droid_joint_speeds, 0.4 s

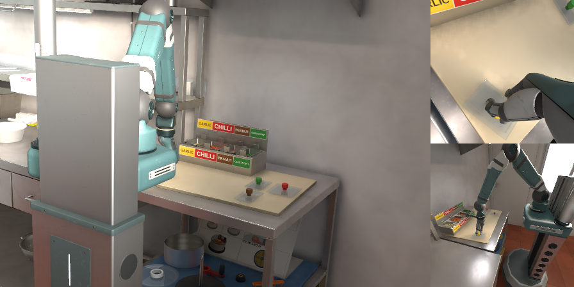R joints -23 40 114 25 98, 463 209 833, -17 58 -80, 22 -77 -60, 0, tips 40 52 117, 20 42 64, 5 42 114. Torso joints 656. Base. Camera -958 -843 1395, 84 48 -25, 51 -86 5

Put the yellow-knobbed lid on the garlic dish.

[0.00, 0.00, 0.00, 0.00, 0.00, 1.00, -0.001, -0.007, 0.003, 0.000, 0.000, 0.000, 0.000, 0.000, 0.000, 0.000, 0.000, 0.000, 0.000]
